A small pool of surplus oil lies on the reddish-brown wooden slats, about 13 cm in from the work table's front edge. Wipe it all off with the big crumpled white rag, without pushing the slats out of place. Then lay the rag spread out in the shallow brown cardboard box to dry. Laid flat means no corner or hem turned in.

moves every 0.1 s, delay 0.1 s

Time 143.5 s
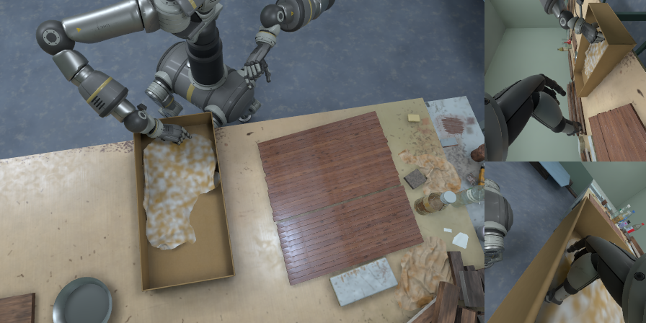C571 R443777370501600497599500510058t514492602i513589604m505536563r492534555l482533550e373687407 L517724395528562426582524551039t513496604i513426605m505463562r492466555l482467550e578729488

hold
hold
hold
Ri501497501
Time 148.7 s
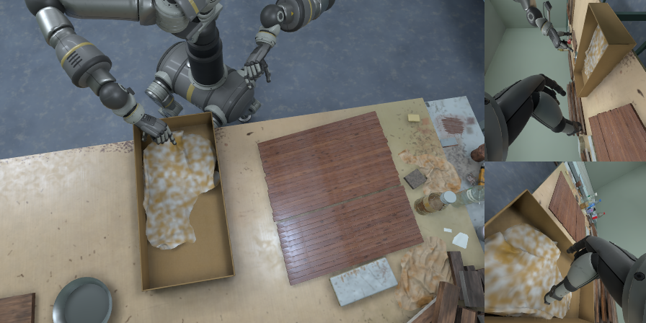C571 R438738351496593465599499487059t513490603i513587604m505536563r492534555l482533550e370673425 L517724395528562426582524551039t513496604i513426605m505463562r492466555l482467550e578729488

hold
hold
hold
hold
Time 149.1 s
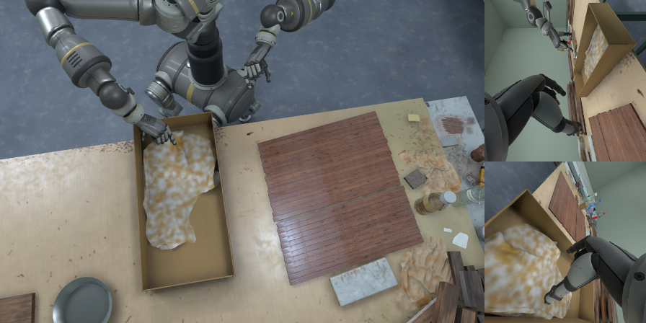C571 R438738351496593465599499487059t513490603i513587604m505536563r492534555l482533550e370673425 L517724395528562426582524551039t513496604i513426605m505463562r492466555l482467550e578729488

hold
hold
hold
hold
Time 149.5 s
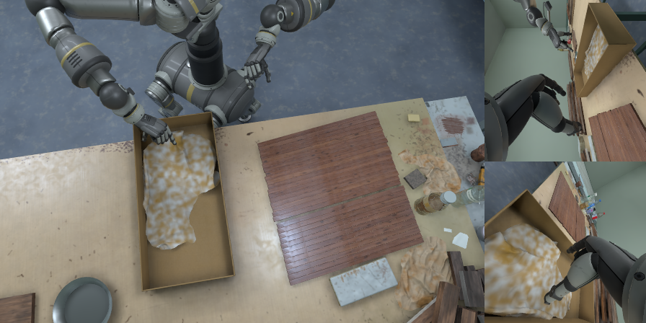C571 R438738351496593465599499487059t513490603i513587604m505536563r492534555l482533550e370673425 L517724395528562426582524551039t513496604i513426605m505463562r492466555l482467550e578729488

hold
hold
hold
hold
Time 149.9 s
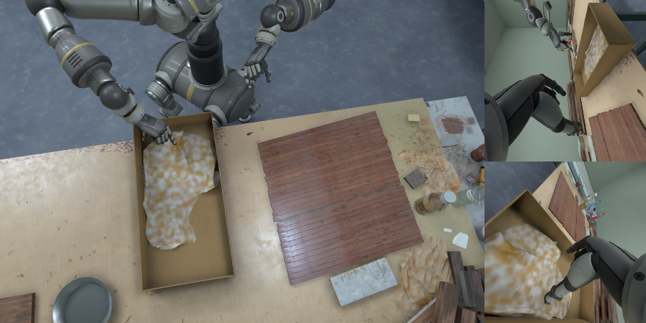C571 R438738351496593465599499487059t513490603i513587604m505536563r492534555l482533550e370673425 L517724395528562426582524551039t513496604i513426605m505463562r492466555l482467550e578729488

hold
hold
hold
hold
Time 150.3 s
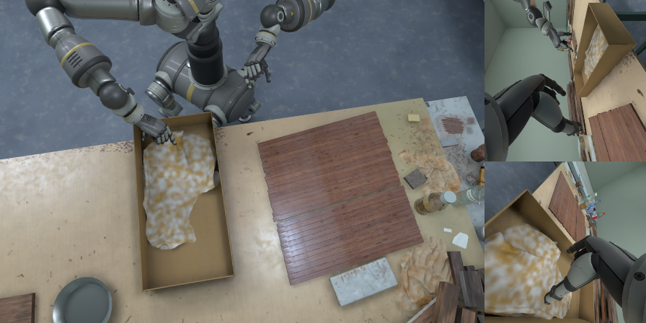C571 R438738351496593465599499487059t513490603i513587604m505536563r492534555l482533550e370673425 L517724395528562426582524551039t513496604i513426605m505463562r492466555l482467550e578729488

hold
hold
hold
hold
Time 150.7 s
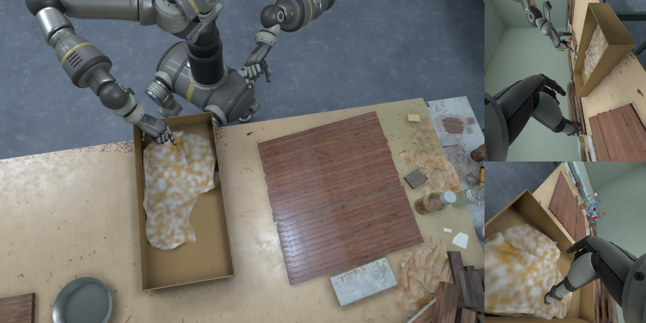C571 R438738351496593465599499487059t513490603i513587604m505536563r492534555l482533550e370673425 L517724395528562426582524551039t513496604i513426605m505463562r492466555l482467550e578729488

hold
hold
hold
hold
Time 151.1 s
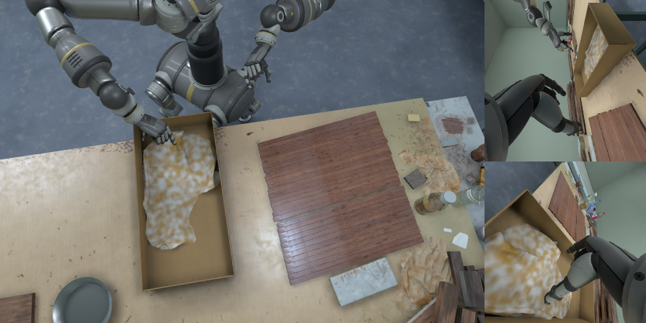C571 R438738351496593465599499487059t513490603i513587604m505536563r492534555l482533550e370673425 L517724395528562426582524551039t513496604i513426605m505463562r492466555l482467550e578729488

hold
hold
hold
hold
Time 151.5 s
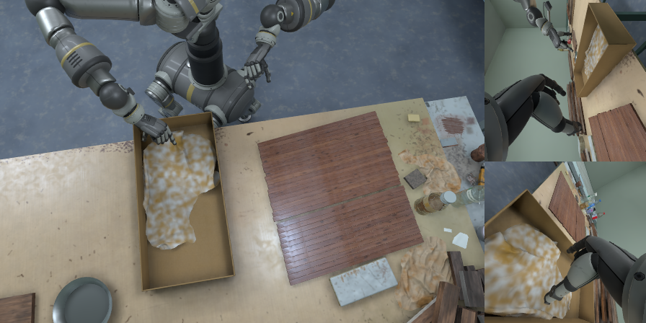C571 R438738351496593465599499487059t513490603i513587604m505536563r492534555l482533550e370673425 L517724395528562426582524551039t513496604i513426605m505463562r492466555l482467550e578729488

hold
hold
hold
hold
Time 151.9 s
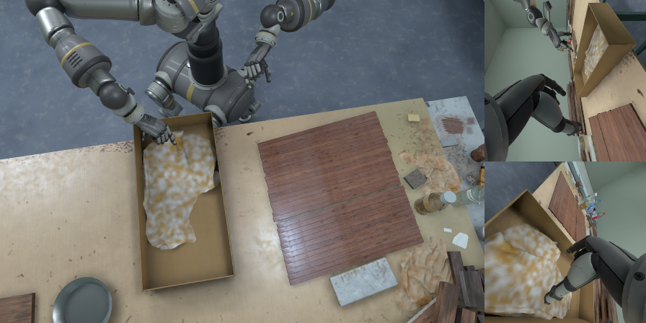C571 R438738351496593465599499487059t513490603i513587604m505536563r492534555l482533550e370673425 L517724395528562426582524551039t513496604i513426605m505463562r492466555l482467550e578729488

hold
hold
hold
hold
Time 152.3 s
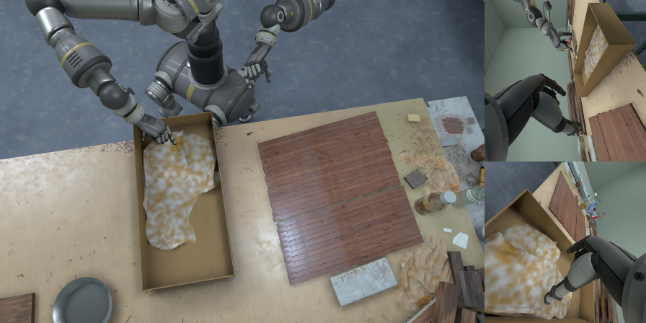C571 R438738351496593465599499487059t513490603i513587604m505536563r492534555l482533550e370673425 L517724395528562426582524551039t513496604i513426605m505463562r492466555l482467550e578729488

hold
hold
hold
hold
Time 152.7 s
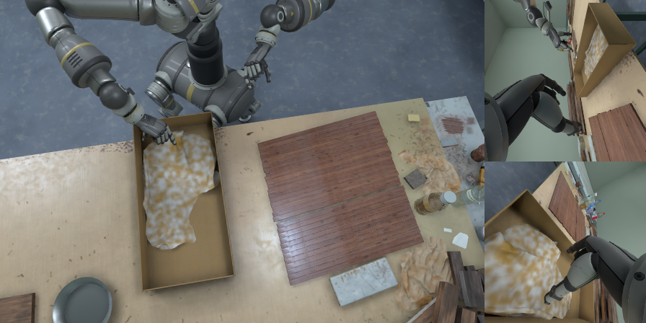C571 R438738351496593465599499487059t513490603i513587604m505536563r492534555l482533550e370673425 L517724395528562426582524551039t513496604i513426605m505463562r492466555l482467550e578729488

hold
hold
hold
hold
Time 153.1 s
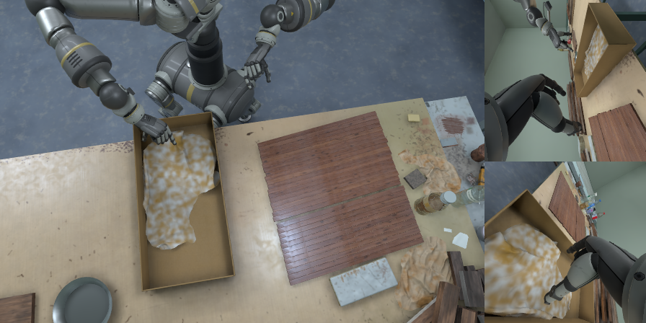C571 R438738351496593465599499487059t513490603i513587604m505536563r492534555l482533550e370673425 L517724395528562426582524551039t513496604i513426605m505463562r492466555l482467550e578729488

hold
hold
hold
hold
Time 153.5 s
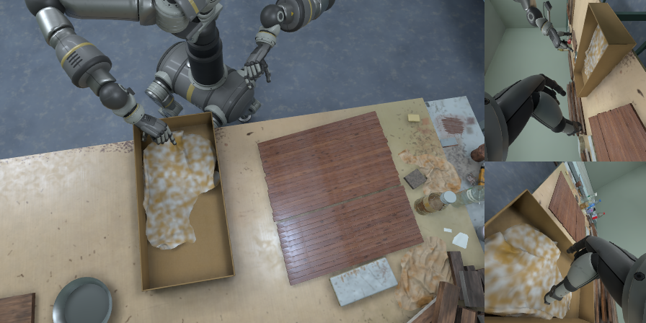C571 R438738351496593465599499487059t513490603i513587604m505536563r492534555l482533550e370673425 L517724395528562426582524551039t513496604i513426605m505463562r492466555l482467550e578729488

hold
hold
hold
hold
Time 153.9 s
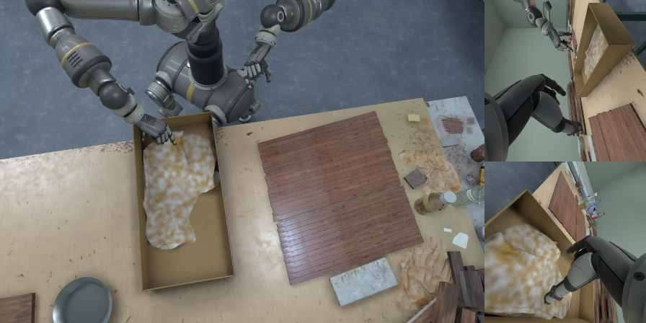C571 R438738351496593465599499487059t513490603i513587604m505536563r492534555l482533550e370673425 L517724395528562426582524551039t513496604i513426605m505463562r492466555l482467550e578729488

done
